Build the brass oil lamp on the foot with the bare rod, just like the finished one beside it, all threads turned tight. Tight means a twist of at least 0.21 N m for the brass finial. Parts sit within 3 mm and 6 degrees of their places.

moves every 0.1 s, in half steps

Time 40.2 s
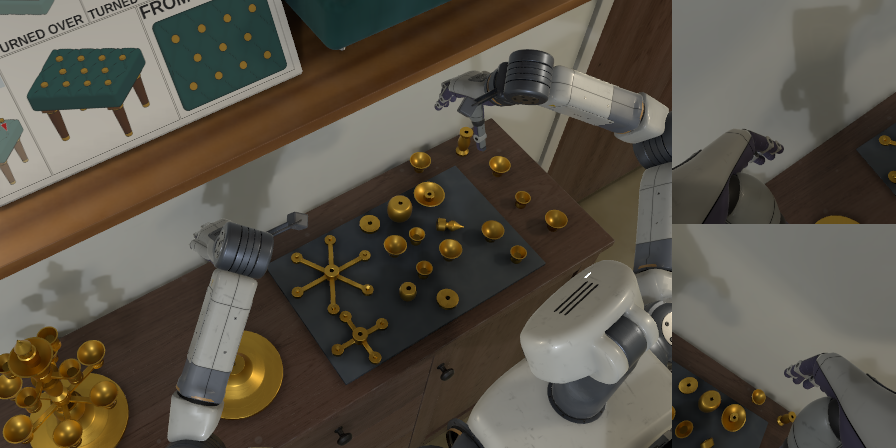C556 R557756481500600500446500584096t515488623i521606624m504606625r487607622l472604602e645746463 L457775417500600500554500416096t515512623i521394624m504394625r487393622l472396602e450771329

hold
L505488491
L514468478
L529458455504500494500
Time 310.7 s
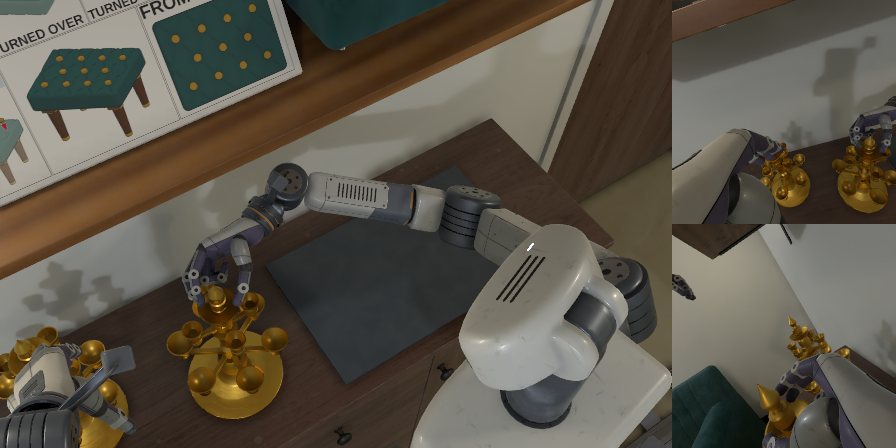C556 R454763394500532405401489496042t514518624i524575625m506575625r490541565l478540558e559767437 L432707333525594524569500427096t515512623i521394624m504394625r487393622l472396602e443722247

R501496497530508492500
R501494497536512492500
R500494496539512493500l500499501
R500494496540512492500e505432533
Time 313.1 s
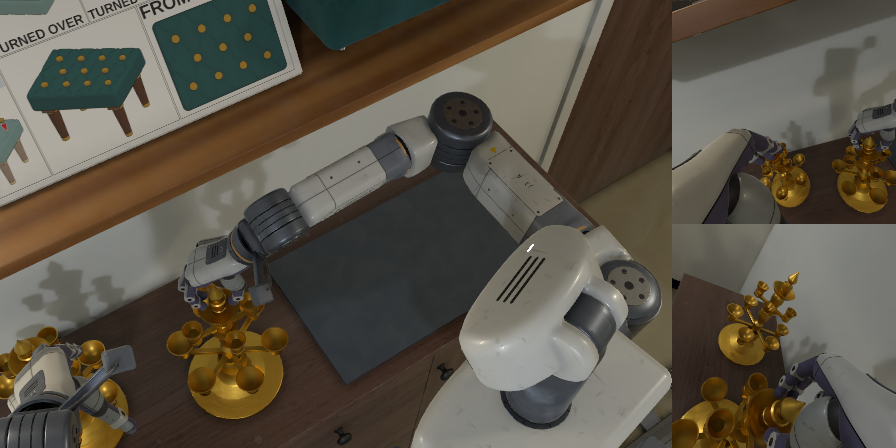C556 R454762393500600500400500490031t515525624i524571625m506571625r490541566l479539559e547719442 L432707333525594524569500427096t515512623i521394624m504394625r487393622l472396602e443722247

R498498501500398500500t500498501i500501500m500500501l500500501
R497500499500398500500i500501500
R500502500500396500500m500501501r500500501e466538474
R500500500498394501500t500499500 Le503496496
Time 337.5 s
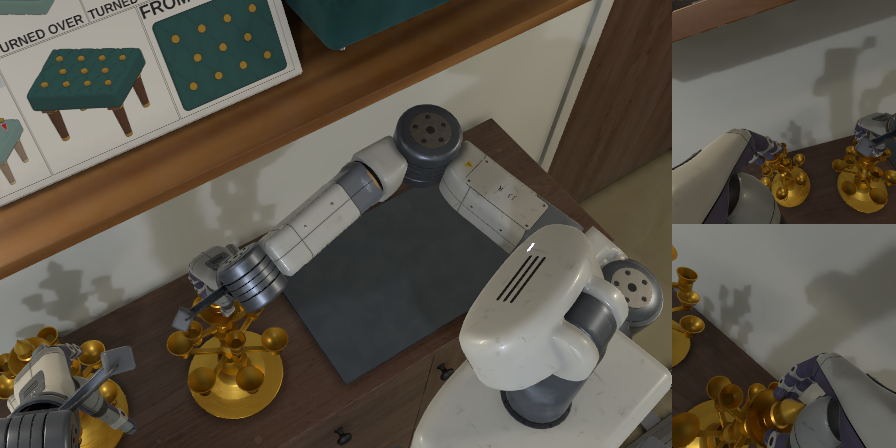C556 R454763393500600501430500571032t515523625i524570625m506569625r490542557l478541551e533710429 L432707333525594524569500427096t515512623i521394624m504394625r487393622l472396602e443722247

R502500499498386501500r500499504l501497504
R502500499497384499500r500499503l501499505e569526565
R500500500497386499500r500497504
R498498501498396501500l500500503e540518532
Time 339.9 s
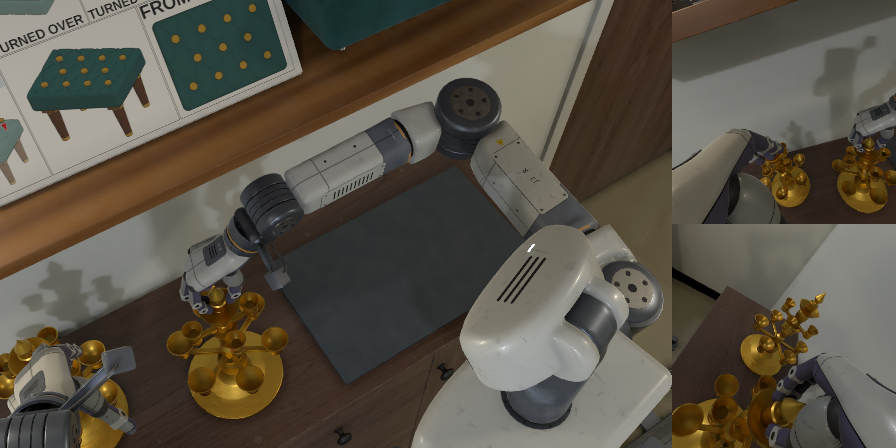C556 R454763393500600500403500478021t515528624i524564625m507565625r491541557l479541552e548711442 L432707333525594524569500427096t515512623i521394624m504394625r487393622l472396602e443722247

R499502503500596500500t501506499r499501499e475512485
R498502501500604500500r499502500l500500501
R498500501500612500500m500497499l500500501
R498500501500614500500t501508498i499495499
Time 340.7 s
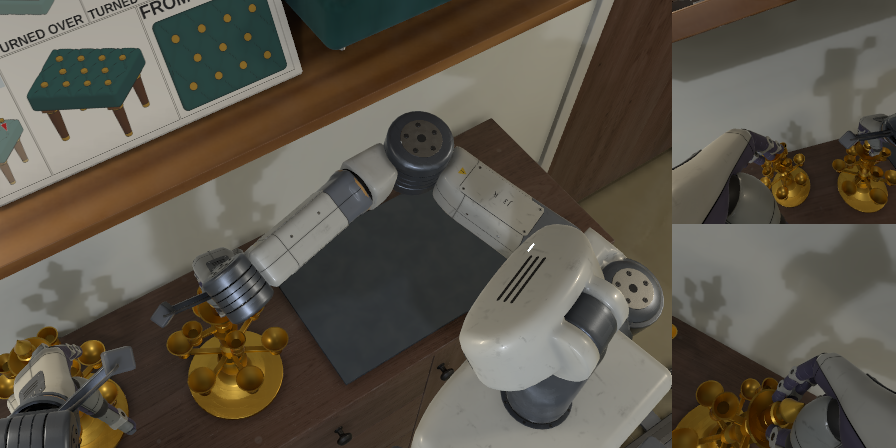C556 R454763393500600500464500593021t515528624i524564625m506564625r490542557l478541552e529709424 L432707333525594524569500427096t515512623i521394624m504394625r487393622l472396602e443722247

R501500502500562500500
R501500502500532500500r500501499
hold
Rt502508498m500498499
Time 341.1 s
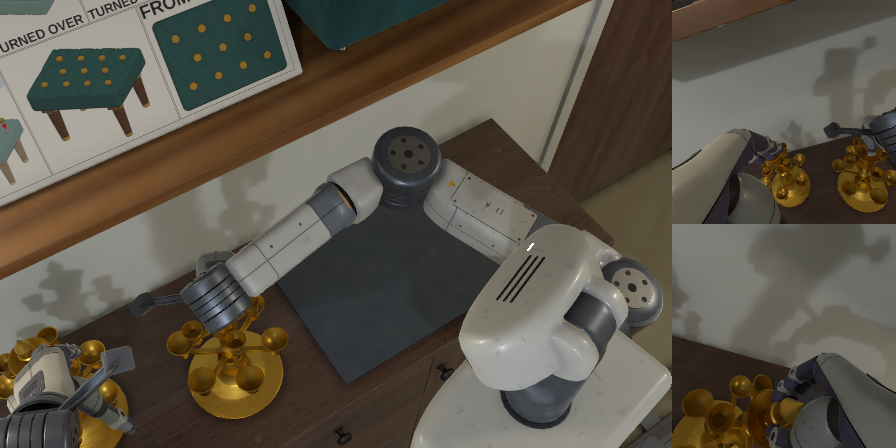C556 R454763393500600500484499599021t515528624i524564625m506564625r490543556l478541551e524710418 L432707333525594524569500427096t515512623i521394624m504394625r487393622l472396602e443722247

Rt502509498
R499500503500498500500t501508498
R499500503500482500500t500503500i500499500m500499500
R501500502500458500500t500499500i500501500m500501500
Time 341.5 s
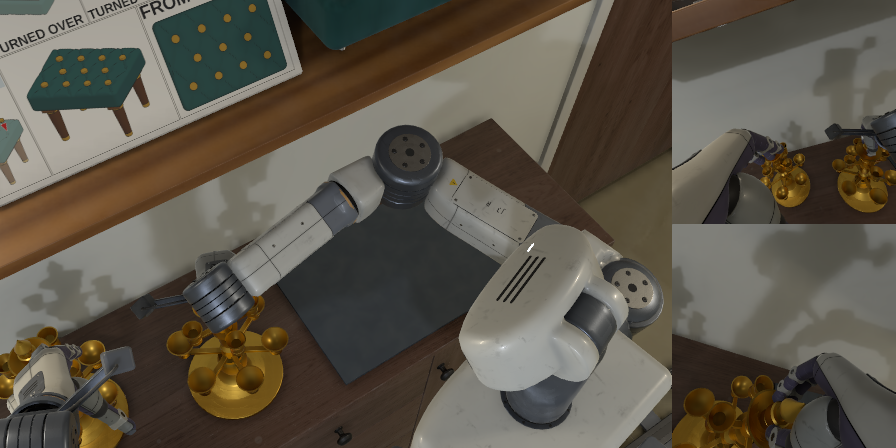C556 R454763393500600501477499597022t515527625i524564625m506564625r490543556l478541551e525710418 L432707333525594524569500427096t515512623i521394624m504394625r487393622l472396602e443722247

R501500502499426498500t500497500i500503500m500503500e540486552
R501500502497402499500t500496500i500505500m500505500
R501500502497388499500t500496500
R500500500498382501500t500498500i500503500m500503500r500499501l500500501e572514576
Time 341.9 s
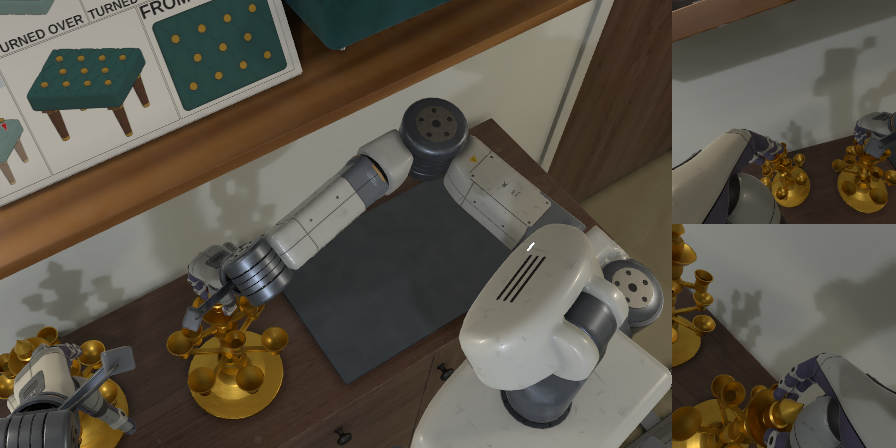C556 R454763393500600500423500564031t515523625i524569625m506569625r490543556l478541551e535709430 L432707333525594524569500427096t515512623i521394624m504394625r487393622l472396602e444722247

R500502500500382500500i500502500m500502500r500498503
R501500497500382500500r500497505l501498505
R501500497498390501500r500498506l501499503e548522541
R499500498498396501500r500500504l501498504
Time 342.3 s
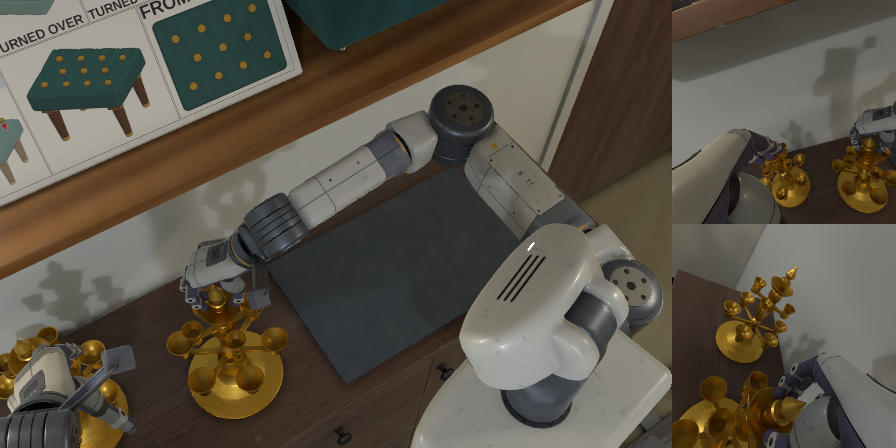C556 R454763393500600501400501493033t515522625i524571625m506570625r490540562l478540555e546713441 L432707333525594524569500427096t515512623i521394624m504394625r487393622l472396602e443722247

R498498501498402501500t500506500i500495500m500496501r500500505l501499505
R497500499497404499500
R498500501498406501500t500506500i500495500m500496500
R499500498498414501500t500505499i500498499
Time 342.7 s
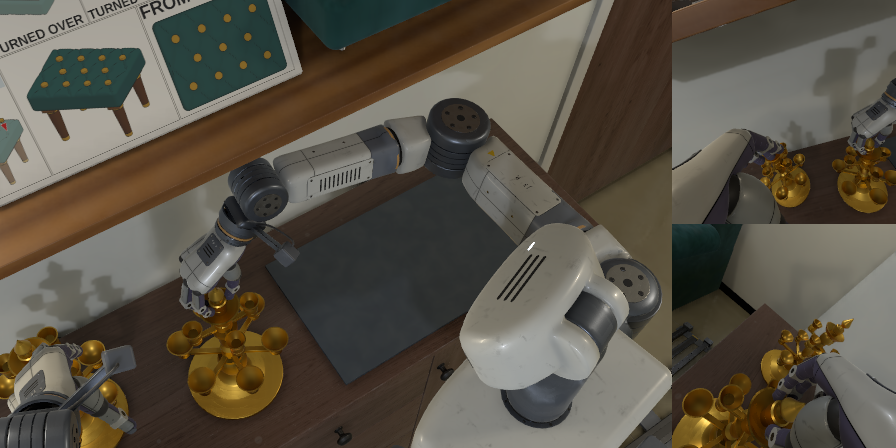C556 R454763393500600500424500435024t515528625i524566626m506566625r490540566l479539560e546721442 L432707333525594524569500427096t515512623i521394624m504394625r487393622l472396602e443722247

R500500500498428501500t501512497i499495499m500495498r500500498l500501498
R499500498500468500500t501517494i499492497m500493497r500500497l501500497e486508489
R499500498500514500500i499492498
R500500500503556501500t500517495i499492498m500493498r500500497l501500497e530456521
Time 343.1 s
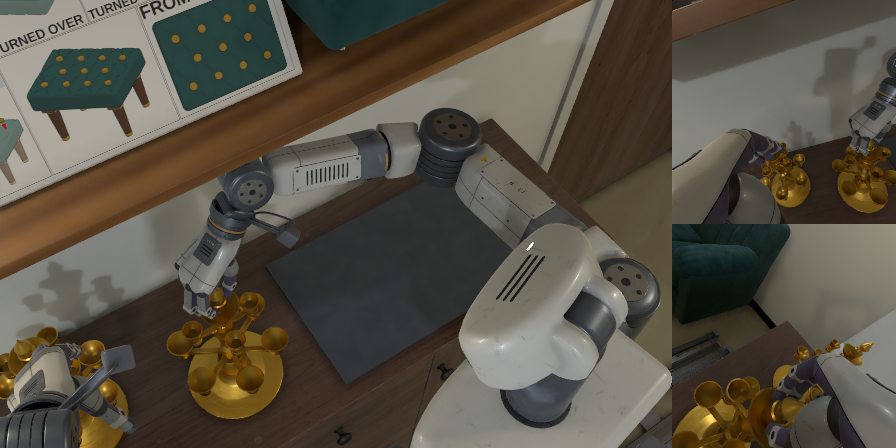C556 R454763393500600500433500426020t515529624i524564625m506565624r490540563l480539557e543725440 L432707333525594524569500427096t515512623i521394624m504394625r487393622l472396602e443722247

R500498500501578502500t501518495m500493498r500500497
R500498500501588502500i499492498l500500497
R498500501500592500500t502516495r500500497l500500498
R498500501500592500500t502514496i499493498m500494497l500500498e497476495
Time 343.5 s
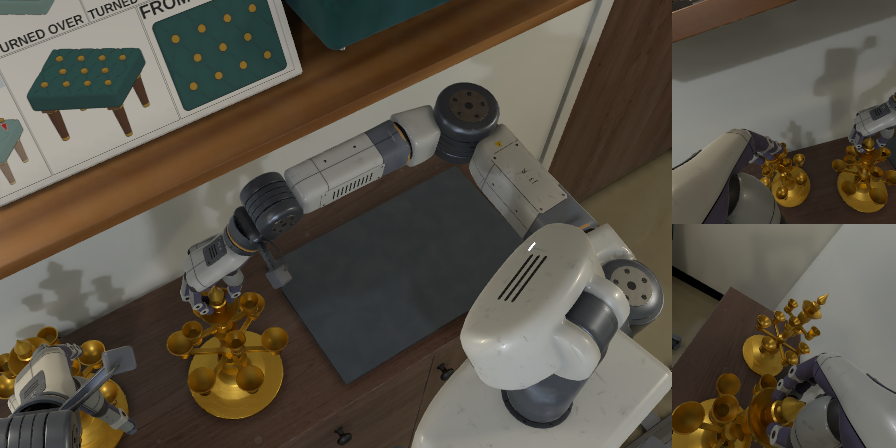C556 R454763393500600500403500475020t515530624i524564625m506565625r490540560l479539554e548714443 L432707333525594524569500427096t515512623i521394624m504394625r487393622l472396602e444721247

R498500501500598500500t502511497i498495499m500495498r500501497l500501498e478514486
R498500501500608500500t501509498m500496499
R496500502500616500500i499496499
R496500502501620502500t501509498m500496499r500501499l500501499
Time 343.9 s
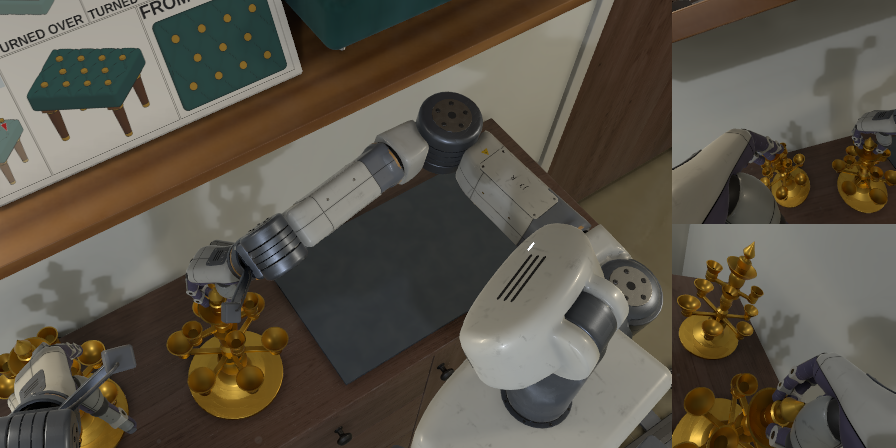C556 R454763393500600500411500545021t515529624i524565625m506565625r490541558l479540552e541714438 L432707333525594524569500427096t515512623i521394624m504394625r487393622l472396602e443722247

R498500501501620502500t501509498m500497499
R499500503500620500500t501508498i499497499m500498499r499501499l500501499e428482419
R499500503500608500500t501504499i500499500m500499500
R499498503502588499500t501500500i500501500m500499500r500499500l500499501e449490431
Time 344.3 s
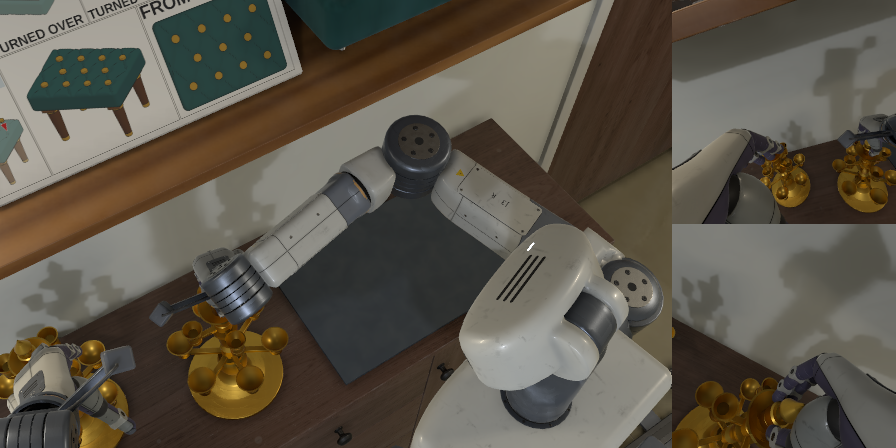C556 R454763393499600500466500594022t514527625i524564625m506565625r490542557l478541551e529711424 L432707333525594524569500427096t515512623i521394624m504394625r487393622l472396602e443721247

Rt501499500i500503500m500502500l500499501
R501500502499494498500t501497500i500505500m500505500
R501502502499446498500t501495500i500505500m500506500r500500502l501500502
R501502502499410498500r500500504l501499504
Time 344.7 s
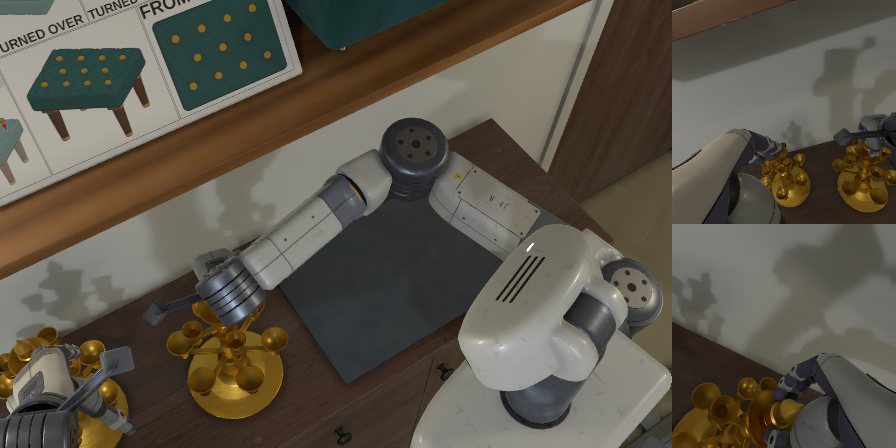C556 R454763393500600500457500590031t515523625i524569625m506570625r490541558l479540553e527710422 L432707333525594524569500427096t515512623i521394624m504394625r487393622l472396602e443722247

R501500502500390500500t500498500r500499504l500499503e565498575
R502500499498382501500r500500505
R502500499497380499500r500500504l500500502
R499502498497384499500e563526558
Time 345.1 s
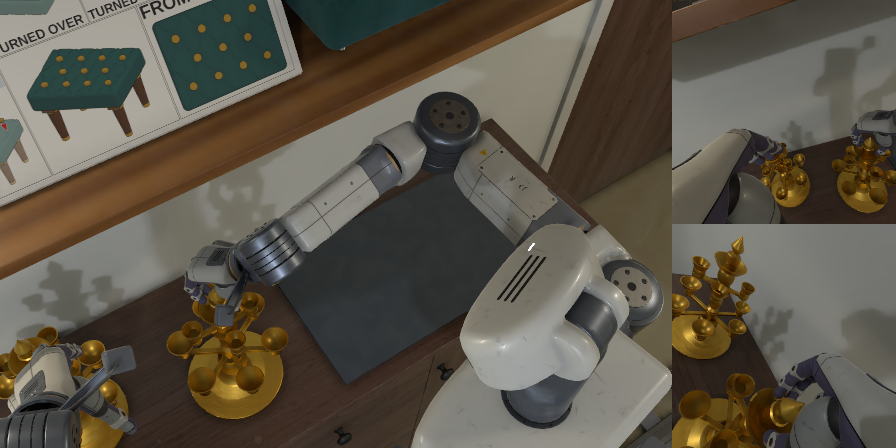C556 R454763393501600500406500534033t515522625i524570625m506571625r490540564l478539556e540712436 L432707333525594524569500427096t515512623i521394624m504394625r487393622l472396602e443722247

R500502500498388501500r500500502e552520544
R500500500498394501500r500500502l500500502
R500498500498400501500t500506500i500496500m500495500l501500503
R499500498498404501500
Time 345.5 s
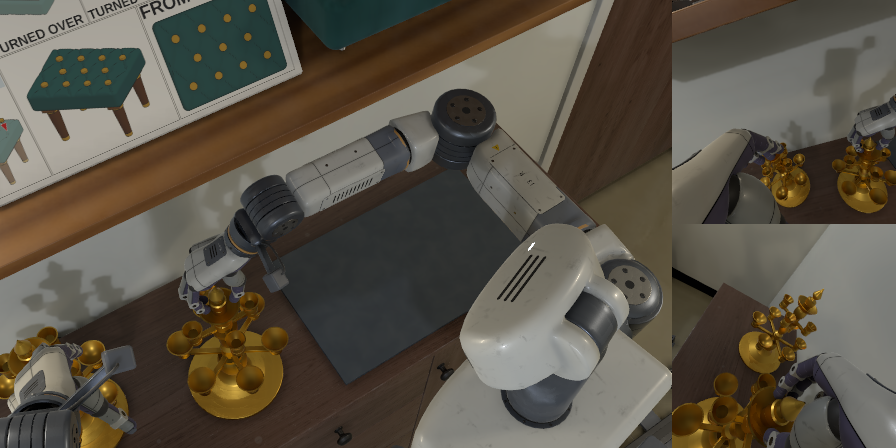C556 R454763393500600501406500466029t515525625i524568625m506569625r490540566l479539559e548717443 L432707333525594524569500427096t515512623i521394624m504394625r487393622l472396602e443722247

R497500499498406501500t500506500i500496500m500495500
R497500499498412501500t500503499i500499500m500499500e473540484
R500500500498422501500t501510497i499496499m500496498r500500498l500500498
R499500498500452500500t501518494i498492498m500492497r500500497
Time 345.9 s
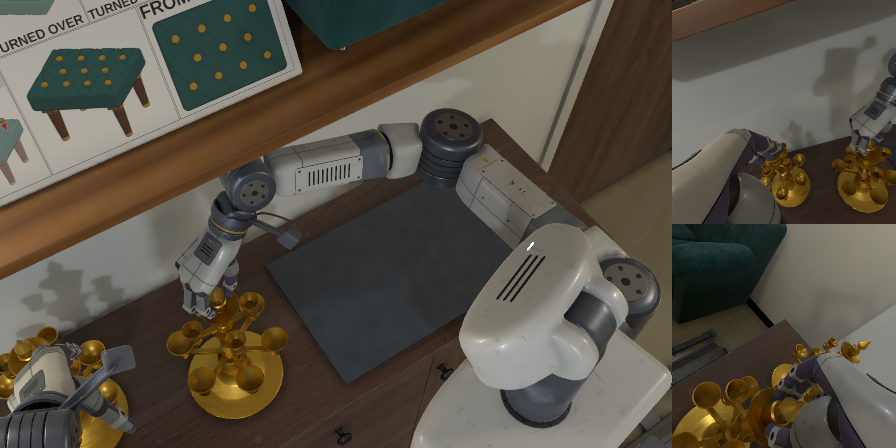C556 R454763393500600500438499421021t516529624i524566625m506565625r490540565l479539559e544725440 L432707333525594524569500427096t515512623i521394624m504394625r487393622l472396602e443722247

R499500498500500500500t501520493i498491497m500491496l500500497
R499500498500546500500t501521493i499490497m500491496r500500497l501500497
R500500500501576502500i499491498m500492497r500500497e531458523
R500500500503590501500i499492498l501501498
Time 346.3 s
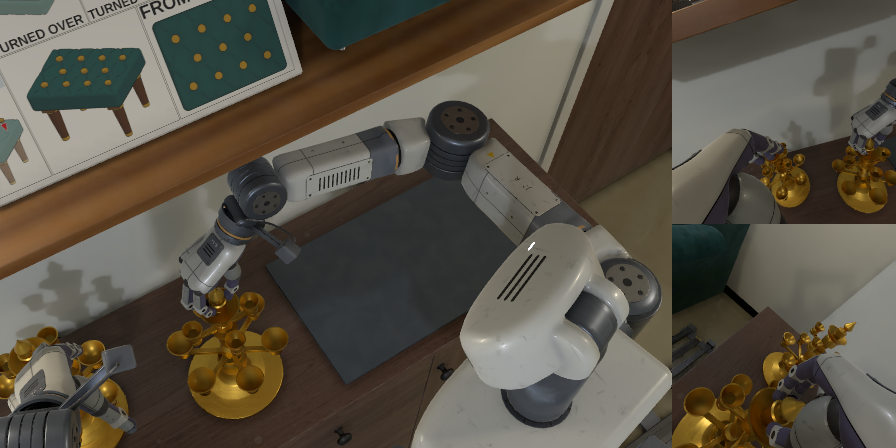C556 R454763393500600500417500444020t515530624i524565625m506564624r491540562l479539556e546723442 L432707333525594524569500427096t515512623i521394624m504394625r487393622l472396602e443722247

R500500500500594500500t501519494r500500497l500500498
R498500501500596500500t501517495i499493498m499493498l500500498e500458496
R498500501500598500500t501515496i499494498r500500497l500500498
R498500501500606500500t501514496m500494498l500501498
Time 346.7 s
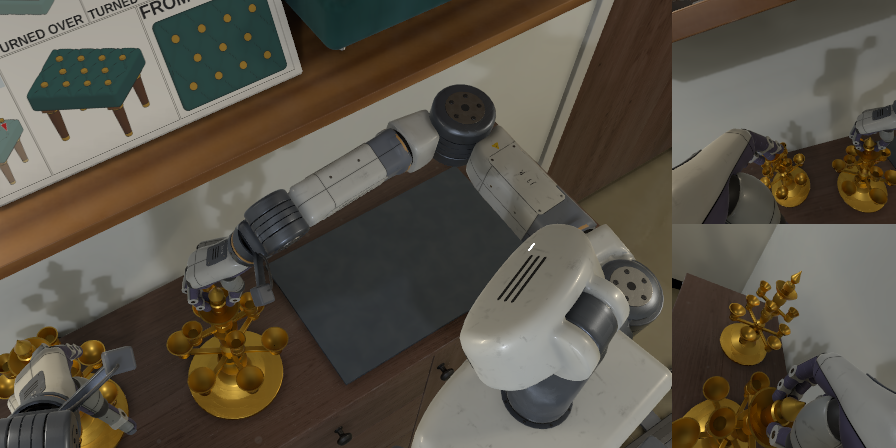C556 R454763393500600500400500506020t515530624i524565625m506565625r491540559l479540553e547714442 L432707333525594524569500427096t515512623i521394624m504394625r487393622l472396602e443722247

R498500501501612502500t501512497i499495499m500495498r499501498
R496500502501616502500t501511497i499496499l500501499e438470441
R496500502500620500500t501511497m500496498l500501499
R497500504500620500500t501511497r500501499
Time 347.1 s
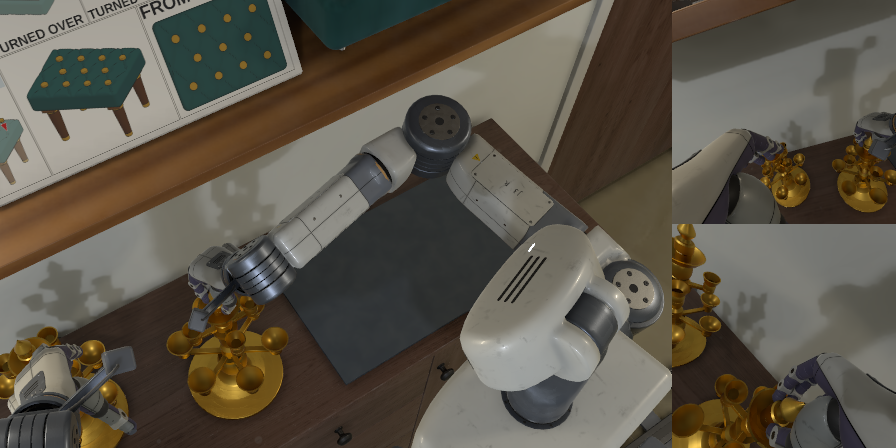C556 R454763392500600500433500574021t515529624i524565625m506565625r490541557l479541552e536708431 L432707333525594524569500427096t515512623i521394624m504394625r487393622l472396602e443722247

R499500503500610500500t501511497l500501499e433498421
R499500503500590500500
R499498503500564500500t502513497r500501499
R501500502500534500500
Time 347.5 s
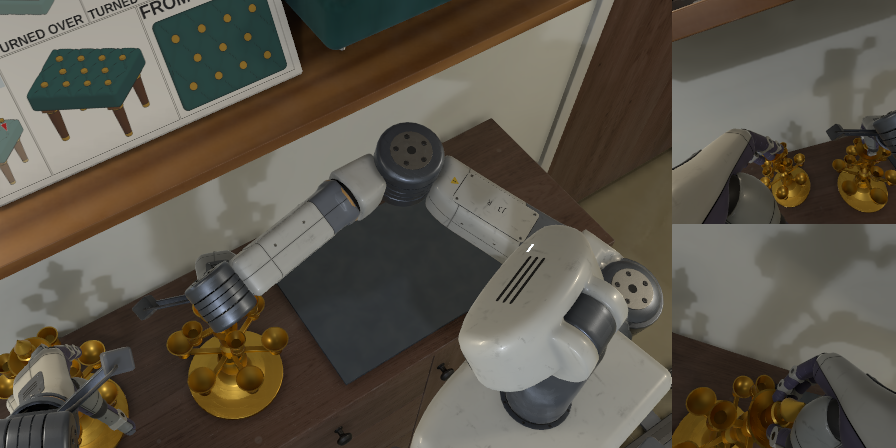C556 R454763392499600500482499598021t514529624i524564625m506565624r490542556l478542551e525709419 L432707333525594524569500427096t515512623i521394624m504394625r487393622l472396602e443722247

hold
R502500504499502498500
hold
R499500503499498498500t502510497i499497499m500497499r500501500
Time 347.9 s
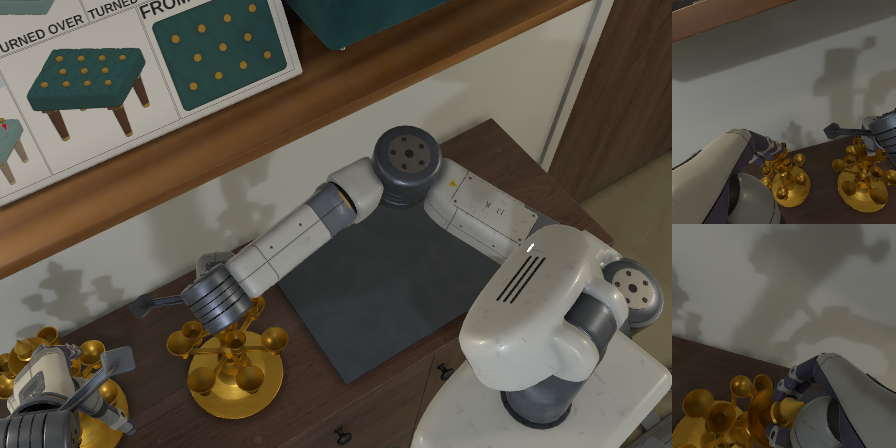C556 R454763392500600501484499599021t515529624i524565625m506565624r490542556l478542551e524709417 L432707333525594524569500427096t515512623i521394624m504394625r487393622l472396602e443722247

R499500503499484498500t500504499i500499500m500499500
R499500503497462499500t500499500i500501500m500501500r500499500
R500500504497434499500t500497500i500503500m500503500r500499500e540488552
R501502502497410499500t499496500i500505500m500505500e551510569
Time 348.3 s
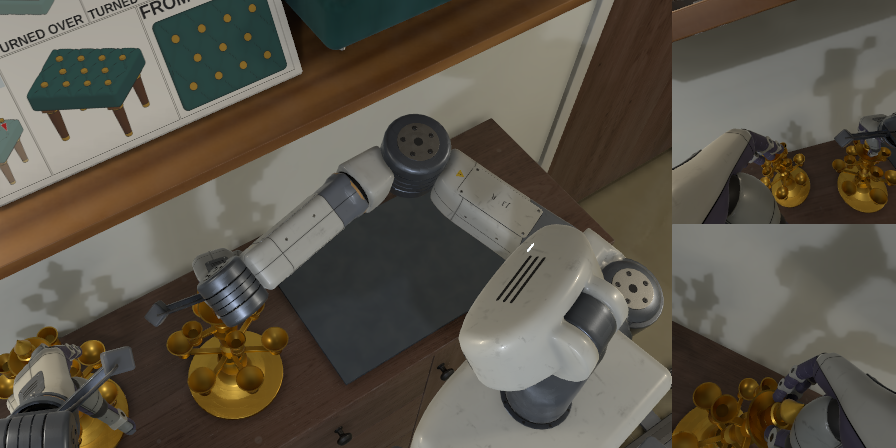C556 R454763393500600501456499590026t516525625i524566625m506567625r490542556l478542551e528708422 L432707333525594524569500427096t515512623i521394624m504394625r487393622l472396602e443722247

R503502501499396498500t499497500i500503500
R502502499497390499500m500502500
R500500500498390501500t500499500i500501500r500498502l500499501
R500500500498390501500t500505500i500498501m500497501r500498510l501497509
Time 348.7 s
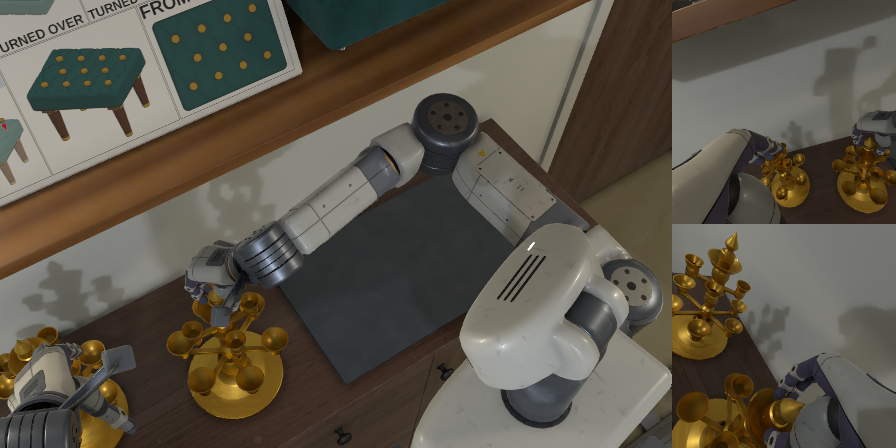C556 R454763393500600501408500538031t515523625i524569625m506570625r490540557l478541552e540712436 L432707333525594524569500427096t515512623i521394624m504394625r487393622l472396602e443722247

R500500500498392501500t500506500i500497501m500496501
R499500498497396499500i500496500m500496500
R499500498498408501500t500505499
R499500498498428501500t501511497i499495498m500496498r500501498l500500498
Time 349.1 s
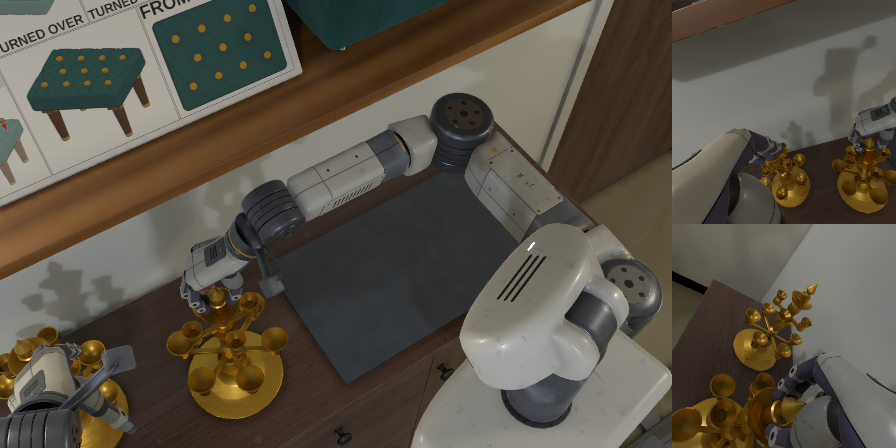C556 R454763393500600501403500474023t516528625i524566625m506566625r490540566l479539560e547719443 L432707333525594524569500427096t515512623i521394624m504394625r487393622l472396602e443722247

R498500501498470501500t501515496i499494498m500494498r500500497e504508503
R498500501498514501500t500514496i499494498l501500497 Le502498499
R500498500500556500500t500516495i499493498m500493497r500500497l501501497e496480495
R500500500500584500500t500515496m499494498r500500497
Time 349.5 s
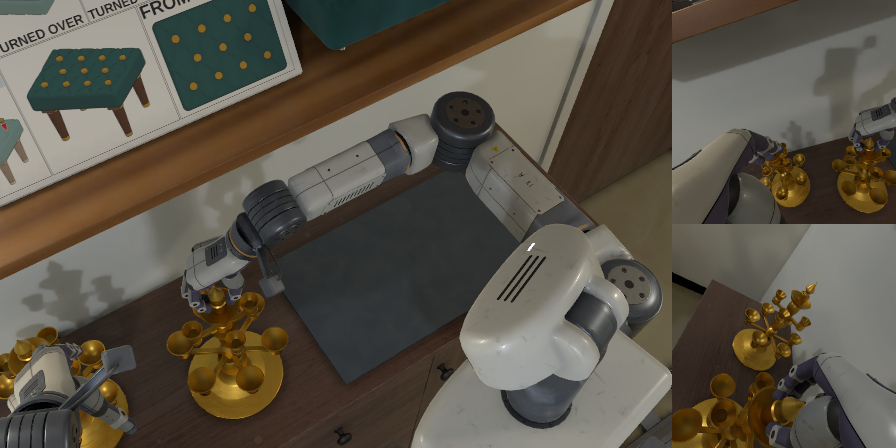C556 R454763393500600500401500488020t515530624i524565625m507565625r490540562l479540556e547719443 L432707333525594524569500427096t515512623i521394624m504394625r487393622l472396602e443722247

R497500499500598500500t500514496r500500497l500500498
R498498501501606502500t501513496r500500497l500500498
R498498501501608502500
R497498504501608502500t501512496i499495499m500495498r500501497l500501498
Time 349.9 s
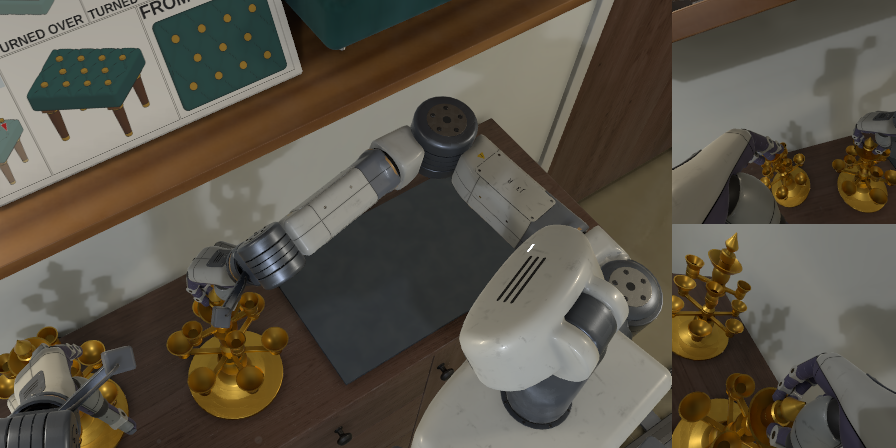C556 R454763392500600500416500555020t514529624i524565625m506565625r491540559l479540554e540714436 L432707333525594524569500427096t515512623i521394624m504394625r487393622l472396602e443722247

R497498504500608500500t501512497l500501498e434486432
R499498503500608500500t502512497
R499498503502596499500i500496499m500496499r499501499l500501499
R501500502502576499500i500497499m500497499l500501499e456500441
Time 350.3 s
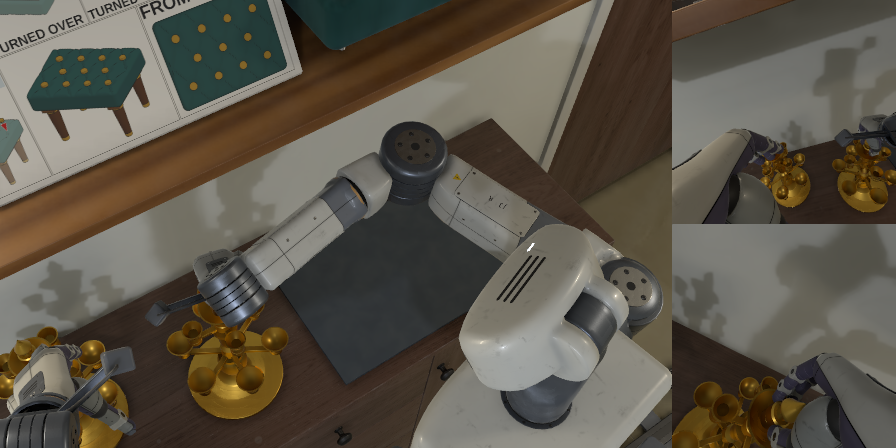C556 R454763392500600500469500595021t512528624i524564625m506564625r490541557l479541552e527714423 L432707333525594524569500427096t515512623i521394624m504394625r487393622l472396602e444721246

R501498502500548500500t504512497r499501499e475488461
R501498502500524500500t506511498i499498500r500501499
Rt506510498r500502499
Rt507510498m500497499
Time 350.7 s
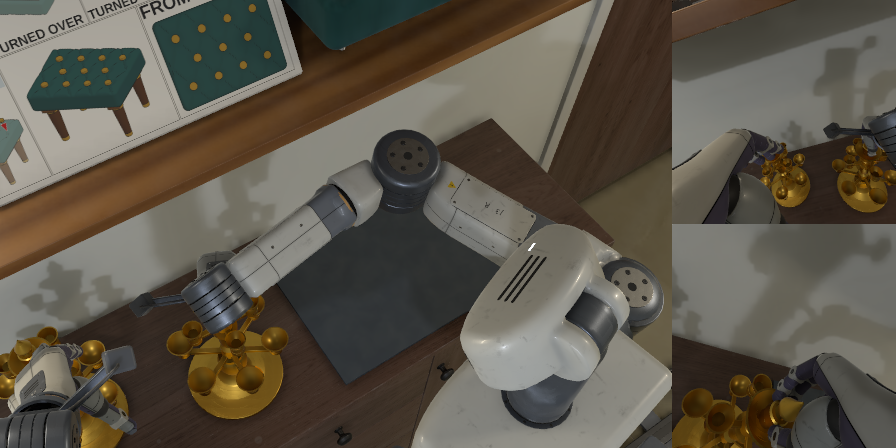C556 R454763393500600500484500599021t513529624i524565625m506564625r490543556l478542551e524712418 L432707333525594524569500427096t515512623i521394624m504394625r487393622l472396602e444721247

Rt506509498i499497499m500499500
Rt504506499i499498500
Rt501502500i500499500
Rt500499500i500501500m500501500r500499500
Rt500497500i500504500m500504500
